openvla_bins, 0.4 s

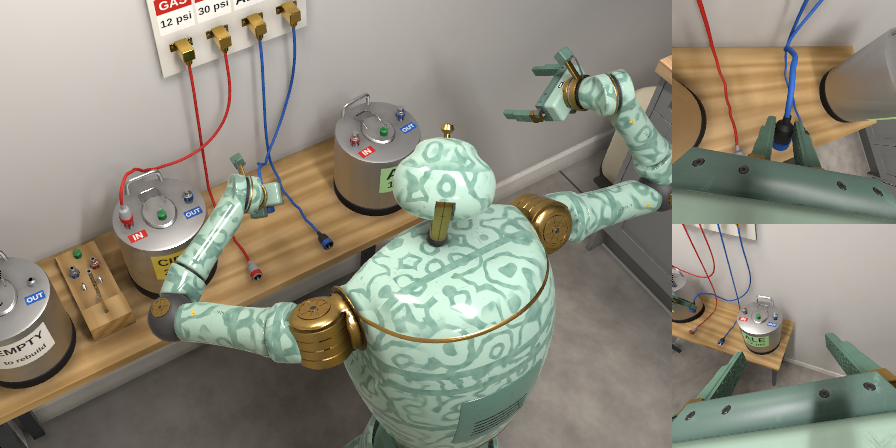R 392 -273 1628, -58 -14 80, 55 -79 27, 110. L -161 -55 1807, 14 3 99, 98 -17 -13, 24. Base. Camera 1591, 1 -61 -79

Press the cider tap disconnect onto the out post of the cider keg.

128 128 128 128 128 128 255 89 120 95 183 126 143 2 128 128 128
